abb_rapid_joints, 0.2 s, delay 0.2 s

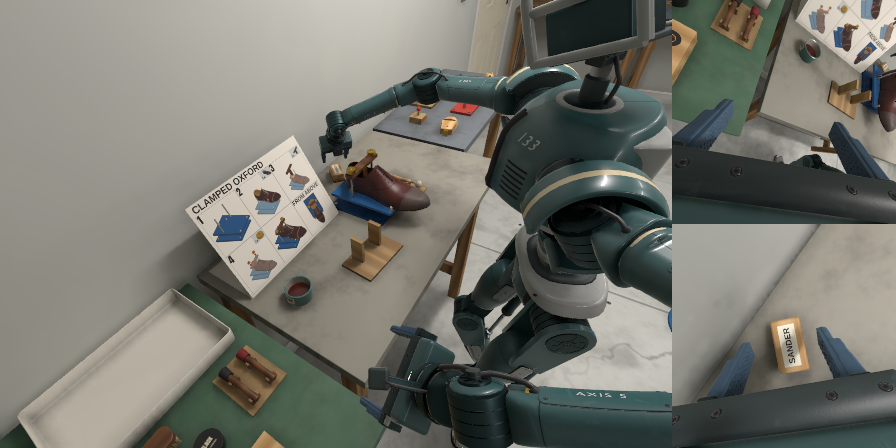R joints 84 37 -107 53 -111 67 89, 630 -437 930, 21 -42 -88, -89 -45 0, 72. L joints 54 121 -74 122 -35 38 -38, 332 412 1077, 56 -48 -68, -29 -88 38, 110. Torso joints 469. Base. Camera 296 684 1634, 23 -71 -66, -97 -23 -9
T_ROB_R: MoveAbsJ [83.6,37.3,-106.7,52.6,-111.3,67.3,89.0], vmax, fine, tool0;
T_ROB_R: g_MoveTo 72.5;
T_ROB_L: MoveAbsJ [54.4,120.7,-74.4,122.3,-35.3,37.5,-37.8], vmax, fine, tool0;
T_ROB_L: g_MoveTo 110.0;
Set_torso [468.9];
Set_base [0.0,0.0,0.0];

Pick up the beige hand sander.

T_ROB_R: MoveAbsJ [78.0,34.1,-106.7,46.5,-111.9,62.2,89.3], vmax, fine, tool0;
